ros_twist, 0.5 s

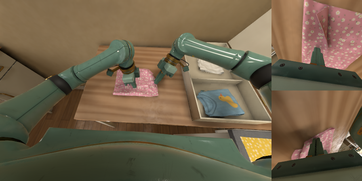R 449 -98 23, -40 40 -82, -91 -9 40, 2. L 415 25 23, -12 -22 -97, 99 -1 -12, 0. Base. Head 3 64. Camera 168 4 460, 44 3 -90, 6 -100 0

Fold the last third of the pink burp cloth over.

right_twist: {linear: {x: 0.000, y: 0.000, z: 0.000}, angular: {x: 0.00, y: 0.00, z: 0.00}}
right_gripper: {position: 0.003}
left_twist: {linear: {x: 0.006, y: 0.068, z: -0.002}, angular: {x: 0.25, y: 0.06, z: -0.02}}
left_gripper: {position: 0.000}
cmd_vel: {linear: {x: 0.000, y: 0.000}, angular: {z: 0.000}}
head: {pan: 0.00, tilt: 0.00}
